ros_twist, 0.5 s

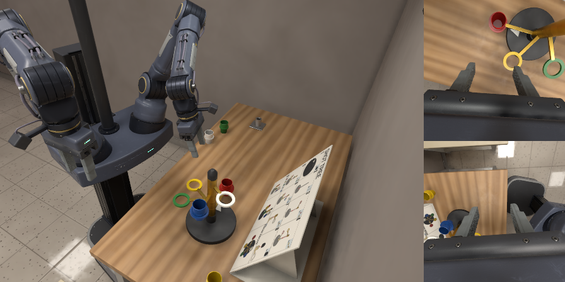R 422 -299 359, -1 0 -100, -97 -26 1, 54. L 442 76 216, 23 11 -97, 42 -91 0, 64. Base. Camera 956 -454 816, -51 60 -61, 75 66 2

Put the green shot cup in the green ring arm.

right_twist: {linear: {x: 0.000, y: 0.001, z: 0.000}, angular: {x: 0.00, y: 0.00, z: 0.00}}
right_gripper: {position: 0.054}
left_twist: {linear: {x: -0.093, y: 0.222, z: -0.001}, angular: {x: -0.06, y: 0.12, z: 0.15}}
left_gripper: {position: 0.064}
cmd_vel: {linear: {x: 0.000, y: 0.000}, angular: {z: 0.000}}
